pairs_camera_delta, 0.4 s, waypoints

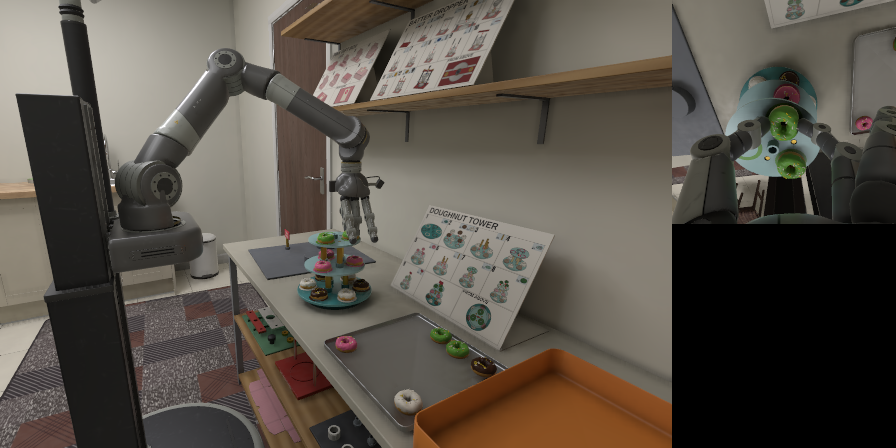R 44 20 1052, 0 97 24, 25 23 -94, 34, tips 0 -30 175, 30 120 161, 0 28 178, -30 121 161. Base. Camera 1246, 0 -97 -24

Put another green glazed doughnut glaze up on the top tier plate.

position x=+0 y=+0 z=+0 grip=+23 thumb thumb_x=+0 thumb_y=-11 thumb_z=+1 index index_x=+0 index_y=+4 index_z=-3 middle middle_x=+0 middle_y=+12 middle_z=+0 ring ring_x=+0 ring_y=+2 ring_z=-2 | base forward=+0 left=+0 turn_left=+0.0
